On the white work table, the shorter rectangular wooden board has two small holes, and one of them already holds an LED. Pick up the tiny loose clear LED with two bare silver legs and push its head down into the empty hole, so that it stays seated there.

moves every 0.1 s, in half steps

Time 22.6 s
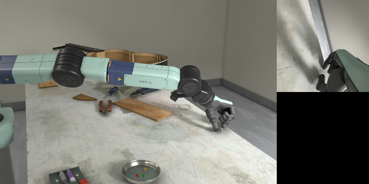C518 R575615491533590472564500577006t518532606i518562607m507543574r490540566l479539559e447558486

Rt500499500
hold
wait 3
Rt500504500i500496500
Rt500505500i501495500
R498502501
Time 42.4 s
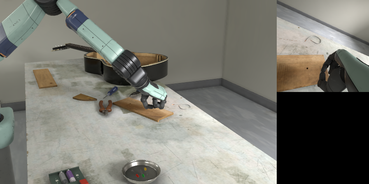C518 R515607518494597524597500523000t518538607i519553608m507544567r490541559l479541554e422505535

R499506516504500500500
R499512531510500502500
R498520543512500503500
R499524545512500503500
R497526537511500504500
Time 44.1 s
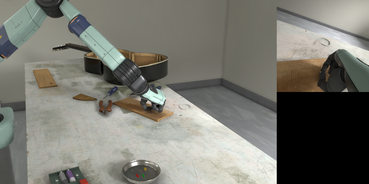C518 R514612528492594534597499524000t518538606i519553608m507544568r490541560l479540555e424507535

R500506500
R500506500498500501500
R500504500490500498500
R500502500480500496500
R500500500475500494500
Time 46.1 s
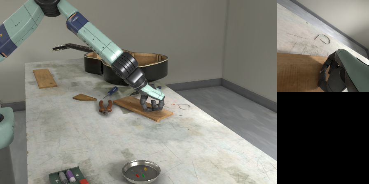C518 R514613528498600508597500524000t518538606i519553607m507544567r490541560l478541554e419507545

Rt500502499i500499500
Rt500499500i500501500
Rt500497500i500503500
Rt500495500i500505500
Rt500492501i499510500m500500502r500500502l500500501
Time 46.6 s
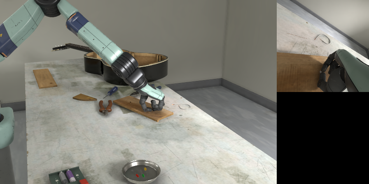C518 R514614528498600508597500524000t518536605i519555607m507544567r490541560l478541554e419507545

Rt500492502i498510501m500500505r500500503l501498503
Rt500493502i498508501m500500505r500501503
Rt500494502i499501501m499500504r500500502l501499503
Rt500500501i500498500m499500503r500499503l500500503
Rt501504499i501495499m500500499r500499501l500501501
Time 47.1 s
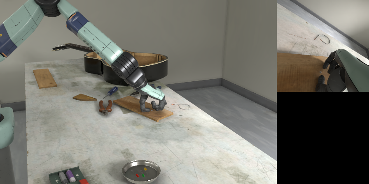C518 R514613528498600508597500524009t517529606i518564608m506543573r490541564l479539558e419507545

R500502500t501506498i501495498m500500497r500500497l500500497
Rr500500497l501500497
R500498500i500498499m500500497r500500497l501501497
R500496500t499497502i499503502m500500502r500500502l500500502
R500490500m500500502
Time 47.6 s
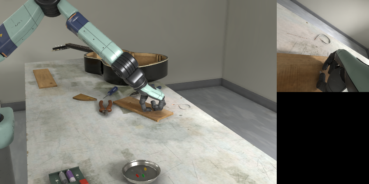C518 R514613528498600508597500524002t518534605i518560606m506543570r491541562l479540556e419507545

R500482500m500500502l500500502
R500470500m500500502r499500502l500500502
R500458500m500500502
R495446494503500492500m500500502r500500502
R487434486504500480500
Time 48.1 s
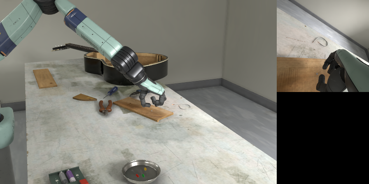C518 R514607527498600509597499524006t517531606i518562608m506543573r490541565l479539559e416504545

R476428472507500468500e449432462
R468426460506500462500e444430456
R462434452507500459500e448440460
R461444450504500458500e455454470
R467460458504500463500e471472485
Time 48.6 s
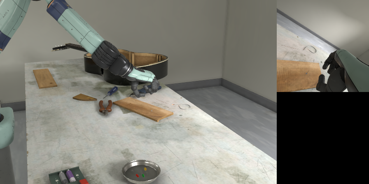C518 R509593520523596513594474523006t517531606i518562608m506543574r490541566l479539559e406491537

R477474471502500468500
R488488484502500477500
hold
hold
hold
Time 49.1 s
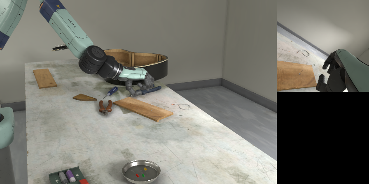C518 R507590516538591514589460523006t517531606i518562608m506543574r490541566l479539559e404490537

R498500501
hold
hold
R500500500
hold
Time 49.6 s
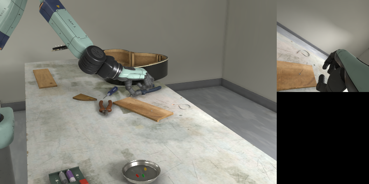C518 R506590517538591515589460523006t517531606i518562608m506543574r490541566l479539559e404490537

hold
hold
hold
hold
hold
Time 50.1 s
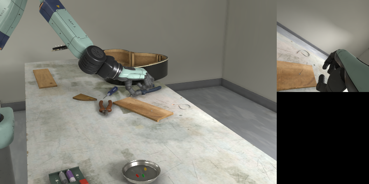C518 R506590516538591515589460523006t517531606i518562608m506543574r490541566l479539559e404490537

done
